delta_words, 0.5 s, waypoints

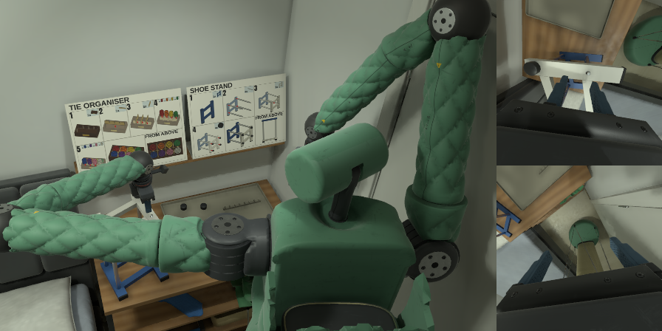R 260 998 1142, 0 100 0, 100 0 4, 110. L -283 1239 1248, 2 99 11, 42 9 -90, 43. Base. Camera 1579, 4 64 77, 100 -7 0

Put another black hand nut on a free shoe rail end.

R down 1 away 1 tipaway 0 L right 44 down 51 away 83 tipaway 5 ccw 43 tipright 1
